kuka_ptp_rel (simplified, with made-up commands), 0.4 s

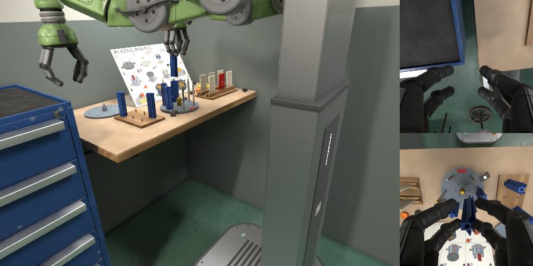R joints -8 -14 82 49 112 158 29, 497 -139 1056, 0 1 -100, 0 100 1, 26, tips 18 -21 146, 18 21 146, -18 14 148, -18 -15 149. L joints 22 -17 85 45 60 -147 118, 467 355 1036, 0 0 -100, -16 -99 0, 37, tips 18 27 147, 18 -26 146, -18 -26 146, -18 26 146. Torso joints 810. Base. Camera -311 696 1179, 59 -70 -40, -78 -63 -4

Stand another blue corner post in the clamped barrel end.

R: PTP_REL {A1 9.19, A2 0.57, A3 0.46, A4 -1.68, A5 1.65, A6 -1.86, A7 -7.54}
R: GRIP(25.9)
L: PTP_REL {A1 0.05, A2 0.03, A3 -0.03, A4 -0.01, A5 0.01, A6 0.01, A7 -0.05}
L: GRIP(37.1)
